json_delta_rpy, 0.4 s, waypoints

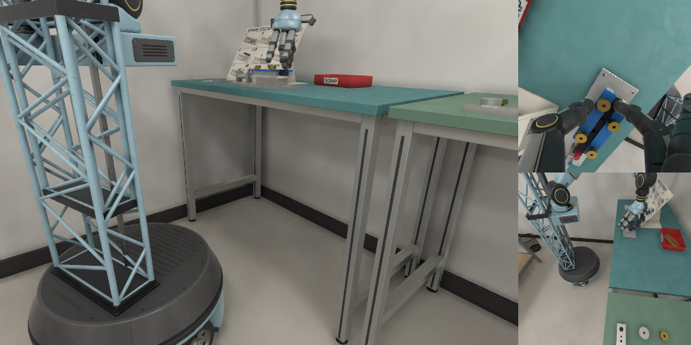R 590 -269 948, 0 -1 -100, -98 -18 0, 33, tips 0 -30 176, 30 126 156, 0 27 178, -30 120 161. Base. Camera -510 -825 951, 80 49 -35, 53 -85 1

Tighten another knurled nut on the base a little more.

{"arm": {"position": {"x": -0.5, "y": 0.4, "z": -3.4}, "rotation": {"roll": 0.1, "pitch": 0.0, "yaw": 16.1}, "grip": 0.20, "thumb": {"thumb_x": 0.0, "thumb_y": 1.0, "thumb_z": 0.0}, "index": {"index_x": 0.0, "index_y": -1.0, "index_z": 1.0}, "middle": {"middle_x": 0.0, "middle_y": -0.7, "middle_z": 0.4}, "ring": {"ring_x": 0.0, "ring_y": 5.0, "ring_z": -4.0}}, "base": {"forward": 0.0, "left": -0.1, "turn_left": 0.0}}
